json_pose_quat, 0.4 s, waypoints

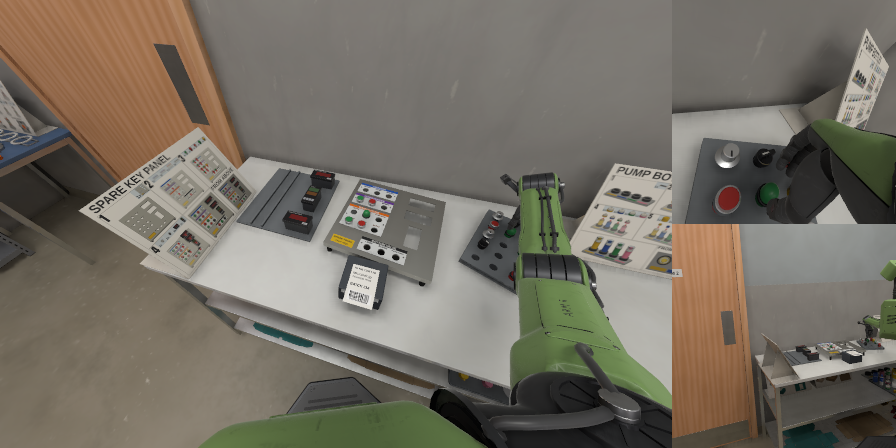R 538 -654 78, 0 1 -100, 17 -99 -1, 35, tips 15 22 125, 24 72 125, 6 71 125, -10 40 66. Base. Camera 127 -8 642, 64 -7 -76, -10 -99 0
{"arm": {"position": [0.538, -0.654, 0.078], "rotation": [0.003, -0.996, -0.086, 0.001], "gripper": 0.035, "thumb": [0.015, 0.022, 0.125], "index": [0.024, 0.072, 0.125], "middle": [0.006, 0.071, 0.125], "ring": [-0.010, 0.040, 0.066]}, "base": [0.000, 0.000, 0.000]}

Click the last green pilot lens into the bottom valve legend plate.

{"arm": {"position": [0.537, -0.654, 0.053], "rotation": [0.003, -0.995, -0.096, 0.001], "gripper": 0.026, "thumb": [0.015, 0.027, 0.125], "index": [0.024, 0.067, 0.125], "middle": [0.006, 0.067, 0.125]}}
